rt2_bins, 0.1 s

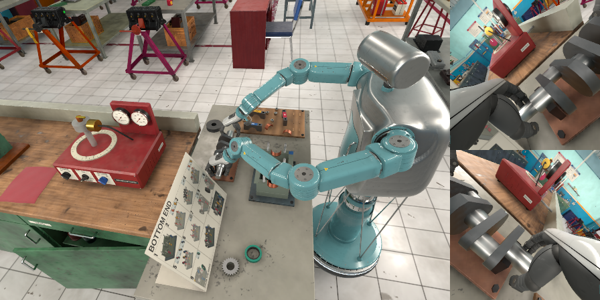R 679 -73 58, -1 0 -100, 100 1 -1, 52, tips 15 14 124, 24 81 125, 6 81 125. L 680 187 59, 0 0 -100, -100 -1 0, 39, tips 15 -20 124, 24 -74 125, 6 -75 125. Base. Camera 434 907 938, 20 -69 -70, -98 -21 -7

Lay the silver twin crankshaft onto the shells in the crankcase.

0 128 128 125 128 128 128 131 128 130 128 128 125 128 128 126 128 128 128 125 128 128 128 162 128 126 128 128 130 128 128 130 128 128 128 128
